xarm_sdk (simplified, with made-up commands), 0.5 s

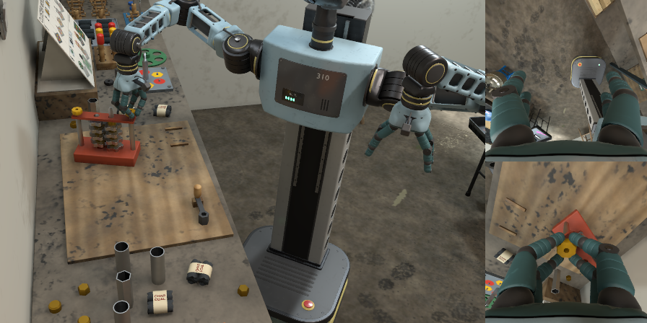R 267 -501 190, 0 0 -100, 96 -29 0, 5, tips 19 -9 130, 19 12 130, -19 12 131, -19 -11 131. L 376 293 364, 0 0 -100, 0 -100 0, 112, tips 19 66 131, 19 -66 131, -19 -66 131, -19 66 131. Base. Camera 1447 324 1051, -75 -29 -59, -40 92 6
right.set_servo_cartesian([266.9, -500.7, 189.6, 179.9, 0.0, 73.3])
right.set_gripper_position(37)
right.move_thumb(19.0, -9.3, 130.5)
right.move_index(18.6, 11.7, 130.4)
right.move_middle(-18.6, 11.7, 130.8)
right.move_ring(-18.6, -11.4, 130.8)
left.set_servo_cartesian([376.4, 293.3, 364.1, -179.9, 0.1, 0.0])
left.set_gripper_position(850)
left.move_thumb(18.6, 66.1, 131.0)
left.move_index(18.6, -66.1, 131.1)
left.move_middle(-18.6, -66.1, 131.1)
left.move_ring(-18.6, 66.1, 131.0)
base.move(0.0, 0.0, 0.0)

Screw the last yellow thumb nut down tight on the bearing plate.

right.set_servo_cartesian([266.9, -501.0, 183.1, 179.9, 0.0, 73.3])
right.set_gripper_position(0)
right.move_thumb(19.0, -5.1, 129.4)
right.move_index(18.6, 4.6, 127.4)
right.move_middle(-18.6, 2.5, 126.7)
right.move_ring(-18.6, -2.3, 127.6)
left.set_servo_cartesian([376.3, 293.6, 364.0, -179.9, 0.1, 0.0])
base.move(0.1, 0.1, 0.0)
